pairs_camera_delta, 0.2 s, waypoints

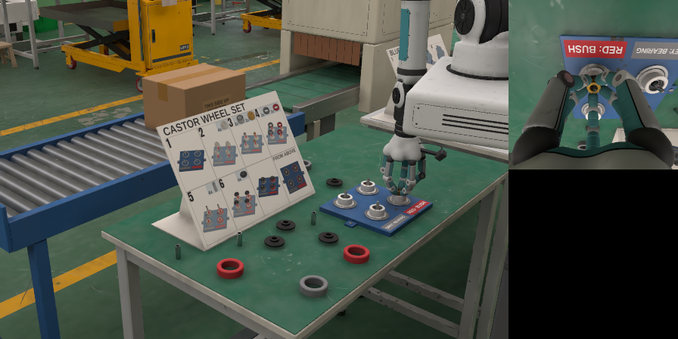R 382 48 1607, -1 92 39, -100 -3 6, 20, tips 0 -18 147, 18 -6 146, 11 15 147, -11 14 147, -16 -6 147. Base. Camera 722, 1 -92 -39

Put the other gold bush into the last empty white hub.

position x=+0 y=+0 z=+0 grip=-15 thumb thumb_x=+0 thumb_y=+4 thumb_z=-2 index index_x=-3 index_y=+1 index_z=-1 middle middle_x=-2 middle_y=-5 middle_z=-2 ring ring_x=+1 ring_y=-2 ring_z=-1 little little_x=+3 little_y=+1 little_z=-1 | base forward=+0 left=+0 turn_left=+0.0
